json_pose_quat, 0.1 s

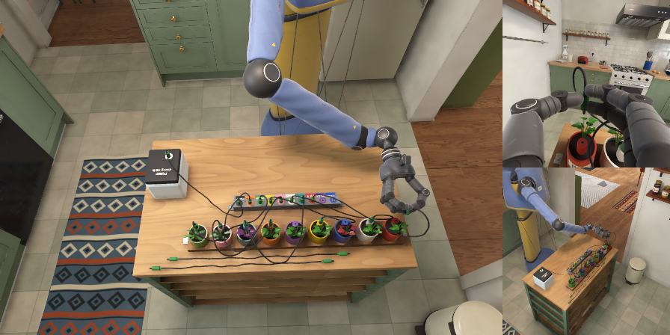R 1028 -205 1090, 96 -27 -8, -26 -96 5, 2, tips 0 -16 160, 15 7 162, -15 11 161. Base. Camera 1235 -769 2071, -48 15 -87, 37 93 -4
{"arm": {"position": [1.028, -0.205, 1.090], "rotation": [0.107, 0.731, -0.082, 0.669], "gripper": 0.002, "thumb": [0.000, -0.016, 0.160], "index": [0.015, 0.007, 0.162], "middle": [-0.015, 0.011, 0.161]}, "base": [0.000, 0.000, 0.000]}

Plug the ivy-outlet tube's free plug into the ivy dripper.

{"arm": {"position": [1.020, -0.208, 1.045], "rotation": [0.119, 0.710, -0.118, 0.684], "gripper": 0.000, "thumb": [0.000, 0.009, 0.142], "index": [0.015, -0.015, 0.147], "middle": [-0.015, -0.009, 0.148]}}
